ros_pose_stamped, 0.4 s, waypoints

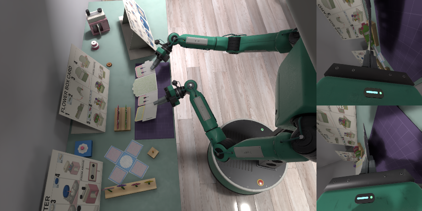R 784 -179 875, 43 78 -45, -24 -39 -89, 1. L 704 61 890, 80 55 -23, -45 30 -84, 0. Base. Camera 535 608 1989, 13 -44 -89, -97 -23 -2
right_pose: {position: {x: 0.7839, y: -0.1794, z: 0.8750}, orientation: {x: -0.823, y: 0.223, z: -0.126, w: 0.507}}
right_gripper: {position: 0.0010}
left_pose: {position: {x: 0.7038, y: 0.0610, z: 0.8900}, orientation: {x: -0.575, y: 0.535, z: -0.137, w: 0.604}}
left_gripper: {position: 0.0003}
base: {forward: 0.0000, left: 0.0000, turn_left: 0.000}

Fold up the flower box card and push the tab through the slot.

right_pose: {position: {x: 0.7896, y: -0.1758, z: 0.8840}, orientation: {x: -0.868, y: 0.134, z: -0.160, w: 0.451}}
right_gripper: {position: 0.0004}
left_pose: {position: {x: 0.7054, y: 0.0511, z: 0.9094}, orientation: {x: -0.461, y: 0.589, z: -0.055, w: 0.661}}
left_gripper: {position: 0.0000}
base: {forward: 0.0001, left: 0.0002, turn_left: 0.000}
